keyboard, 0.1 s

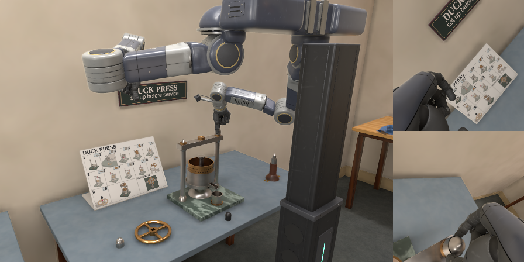R 113 406 1405, -1 100 0, 25 0 97, 13, tips 15 27 124, 16 66 125, 7 45 63, -10 42 56, -22 42 51. L -233 214 1119, 0 100 0, 36 0 -93, 29, tips 16 -17 107, 16 -77 108, 6 -44 74, -9 -40 66, -21 -39 60. Base. Camera 740, 1 28 96, 100 -2 0

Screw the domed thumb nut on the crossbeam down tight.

R> d1 e4 x13
